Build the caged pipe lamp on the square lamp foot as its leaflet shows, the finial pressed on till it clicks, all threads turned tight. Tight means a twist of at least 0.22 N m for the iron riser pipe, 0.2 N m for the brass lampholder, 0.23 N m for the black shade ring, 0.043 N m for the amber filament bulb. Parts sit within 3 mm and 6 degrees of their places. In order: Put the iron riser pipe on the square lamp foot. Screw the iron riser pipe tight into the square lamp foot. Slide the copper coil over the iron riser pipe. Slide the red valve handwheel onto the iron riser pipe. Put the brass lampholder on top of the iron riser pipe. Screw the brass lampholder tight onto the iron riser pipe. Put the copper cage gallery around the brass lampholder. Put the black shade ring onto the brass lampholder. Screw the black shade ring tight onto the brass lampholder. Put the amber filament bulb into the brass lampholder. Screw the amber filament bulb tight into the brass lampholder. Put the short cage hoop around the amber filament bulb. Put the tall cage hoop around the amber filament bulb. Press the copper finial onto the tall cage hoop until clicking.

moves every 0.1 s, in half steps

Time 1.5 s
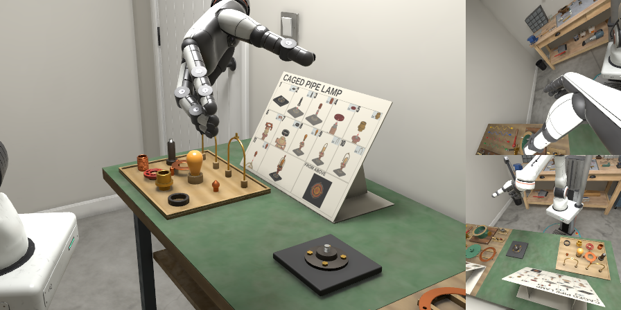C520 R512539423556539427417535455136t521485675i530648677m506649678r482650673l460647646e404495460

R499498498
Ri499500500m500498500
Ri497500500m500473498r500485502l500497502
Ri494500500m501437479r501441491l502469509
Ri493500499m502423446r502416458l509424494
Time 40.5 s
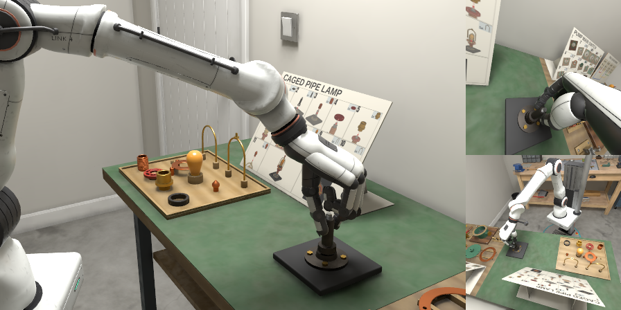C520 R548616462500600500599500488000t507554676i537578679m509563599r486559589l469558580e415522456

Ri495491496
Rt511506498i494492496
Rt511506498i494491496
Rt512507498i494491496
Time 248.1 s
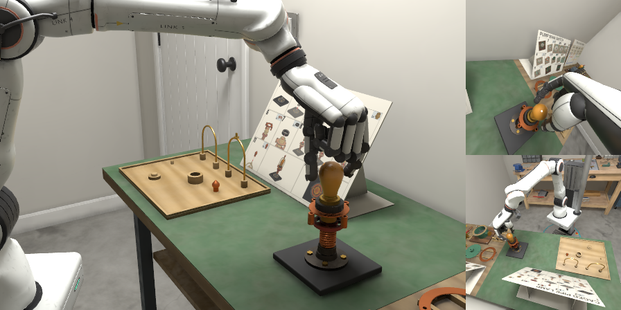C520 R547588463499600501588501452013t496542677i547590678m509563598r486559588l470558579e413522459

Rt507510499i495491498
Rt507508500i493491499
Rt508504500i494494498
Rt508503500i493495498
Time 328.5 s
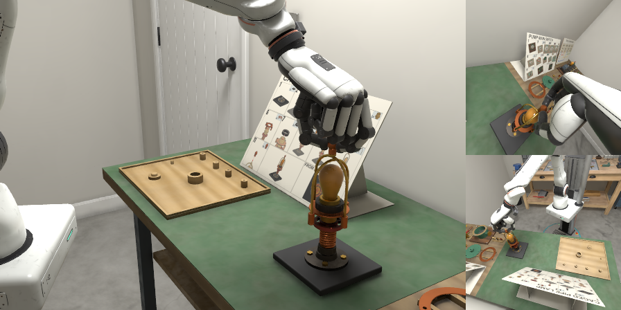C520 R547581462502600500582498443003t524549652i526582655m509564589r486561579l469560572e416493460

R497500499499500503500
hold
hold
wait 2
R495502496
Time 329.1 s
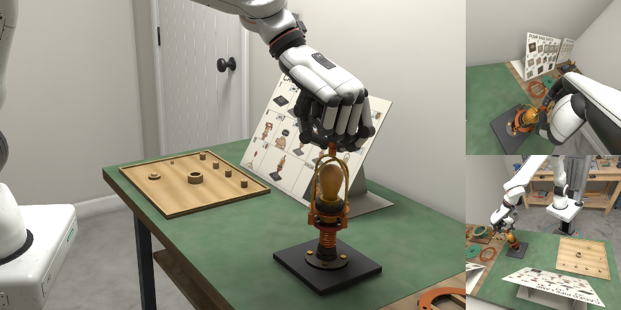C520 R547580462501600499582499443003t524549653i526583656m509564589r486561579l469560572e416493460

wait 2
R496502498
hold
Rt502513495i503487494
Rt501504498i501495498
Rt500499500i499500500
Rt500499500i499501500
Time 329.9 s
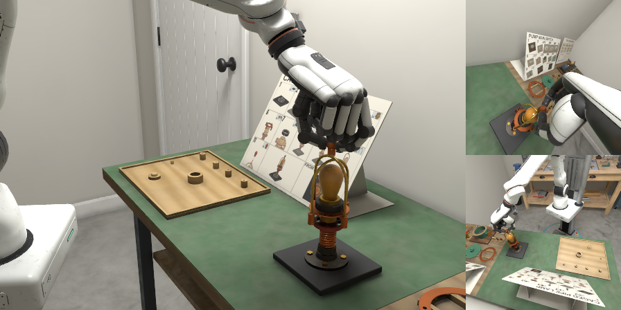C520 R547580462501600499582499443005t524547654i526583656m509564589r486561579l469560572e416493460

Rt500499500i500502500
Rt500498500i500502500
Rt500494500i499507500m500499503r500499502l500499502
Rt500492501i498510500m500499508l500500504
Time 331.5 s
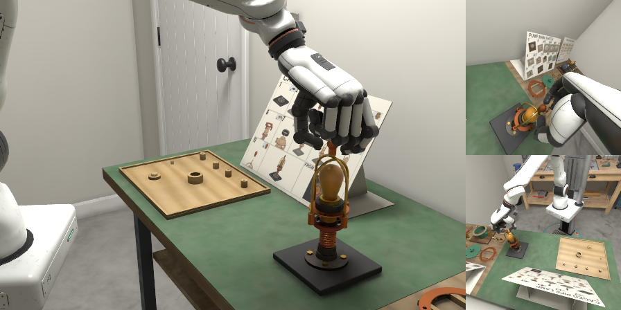C520 R546580462500600499582499443017t524539654i524594656m509562605r486557593l470555585e416493460

R494436499502502499500t500493500i499506500
R492418498t496489508i498510507
R479410495507502495500t495487516i497515519
R462416494514504493500t498488519i498508517
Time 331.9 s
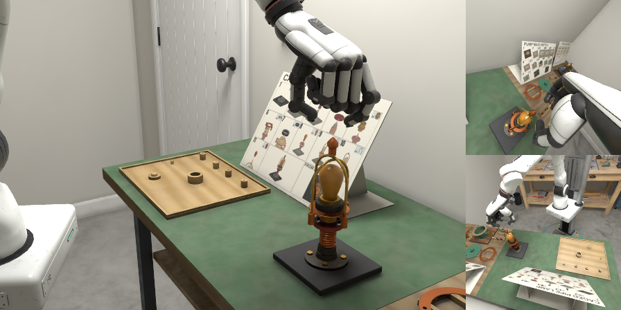C520 R545566462502600501581499442030t522531659i523603661m509562605r486557594l470555585e411491459

R443432491521508488500t501493512i500503509
R430454490523510484500t502496505i500502503
R430474490523510484500
R434484492522510482500
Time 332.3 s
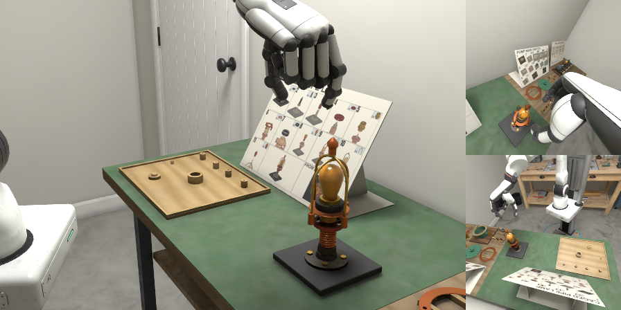C520 R532553461515597517577500436045t522521675i521612676m509562605r486557594l470555585e391488455

R449496493516508489500t500502499
R466504497510506493500t500501500
R483508497505502497500t500500501
Rt500499501
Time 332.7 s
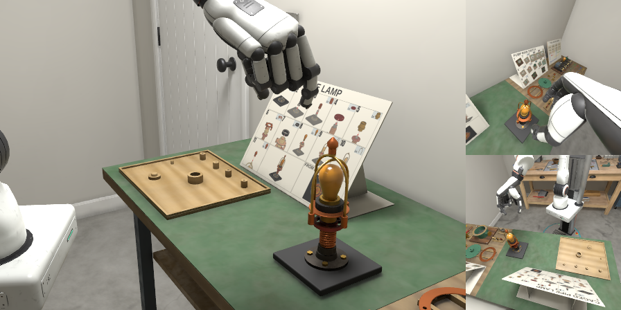C520 R524553461523594525574500433044t522521675i521612676m509562605r486557594l470555585e378488454

R498502497501500502500t500499500
R499500498
hold
hold
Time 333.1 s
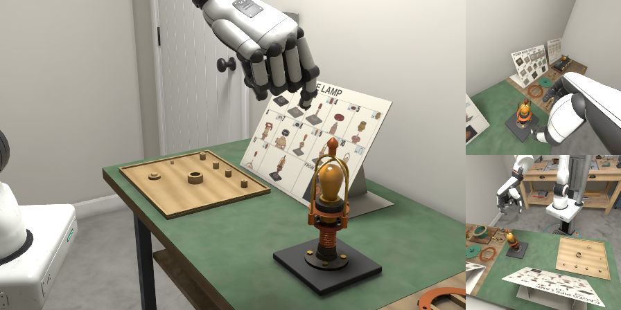C520 R524553460523594525574500433045t522521675i521612676m509562605r486557594l470555585e379488454

hold
hold
hold
hold
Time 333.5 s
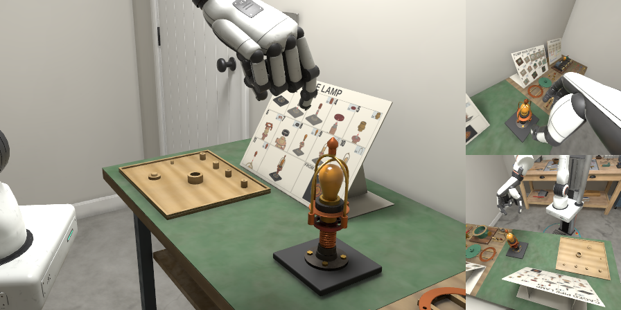C520 R524553460522594525574500433045t522520675i521612676m509562605r486557594l470555585e379488454

hold
hold
hold
hold
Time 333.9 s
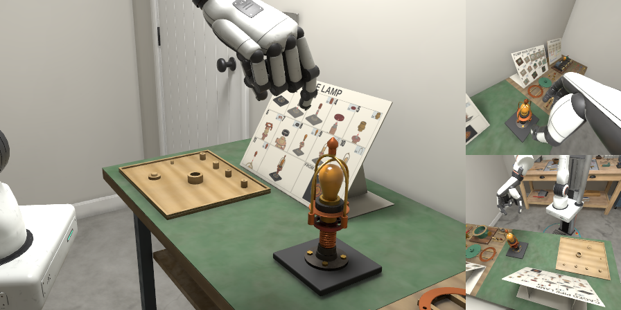C520 R524553460522594525574500433045t522520675i521612676m509562605r486557594l470555585e379488454

done
